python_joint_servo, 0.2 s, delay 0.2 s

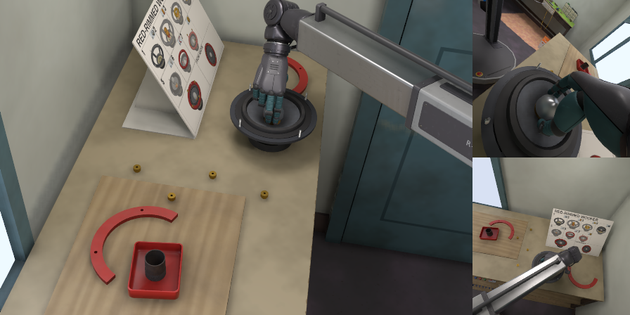R joints 33 84 318 27 -110 -132, 676 -324 95, -1 0 -100, -22 98 0, 56, tips 15 12 122, 24 83 123, 6 83 123, -8 31 78, -18 32 70. Torso joints 703. Base. Camera 383 818 1059, 23 -68 -70, -92 -37 7
arm.servo_j([0.572, 1.460, 0.318, 0.463, -1.922, -2.304])
arm.gripper.move(0.056)
arm.move_thumb(0.015, 0.012, 0.122)
arm.move_index(0.024, 0.083, 0.123)
arm.move_middle(0.006, 0.083, 0.123)
arm.move_ring(-0.008, 0.031, 0.078)
arm.move_little(-0.018, 0.032, 0.070)
torso.move(0.703)
base.move(0.000, 0.000, 0.000)

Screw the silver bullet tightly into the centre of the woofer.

arm.servo_j([0.572, 1.460, 0.318, 0.463, -1.922, -2.303])
arm.gripper.move(0.047)
arm.move_thumb(0.015, 0.016, 0.122)
arm.move_index(0.024, 0.075, 0.123)
arm.move_middle(0.006, 0.076, 0.123)
arm.move_little(-0.018, 0.032, 0.071)
